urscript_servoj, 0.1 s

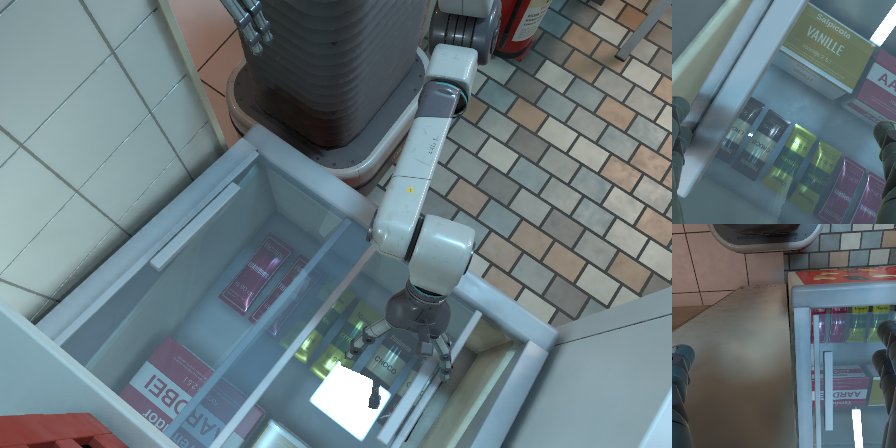R joints 68 11 -74 129 71 -115 20, 334 61 944, 0 0 -100, 0 100 0, 126, tips 0 -75 146, 12 74 147, -12 74 147. L joints 8 11 18 99 10 -67 104, 551 549 717, 55 18 -82, 47 -87 12, 126, tips 0 75 145, 12 -74 147, -12 -76 146. Torso joints 231. Camera 665 508 1660, -24 -17 -96, -59 80 0
servoj([1.1900, 0.1926, -1.2884, 2.2525, 1.2478, -2.0110, 0.3423]) # right
rq_move(0) # right
set_thumb([0.000, -0.075, 0.146]) # right
set_index([0.012, 0.074, 0.147]) # right
set_middle([-0.012, 0.074, 0.147]) # right
servoj([0.1335, 0.1949, 0.3182, 1.7346, 0.1667, -1.1683, 1.8217]) # left
rq_move(0) # left
set_thumb([0.000, 0.075, 0.145]) # left
set_index([0.012, -0.074, 0.147]) # left
set_middle([-0.012, -0.076, 0.146]) # left
set_torso([0.231])

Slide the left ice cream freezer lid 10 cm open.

servoj([1.1904, 0.1919, -1.2888, 2.2516, 1.2475, -2.0108, 0.3423]) # right
servoj([0.1212, 0.1807, 0.2944, 1.7544, 0.1447, -1.1707, 1.8543]) # left
set_thumb([0.000, 0.076, 0.145]) # left
set_middle([-0.012, -0.071, 0.148]) # left
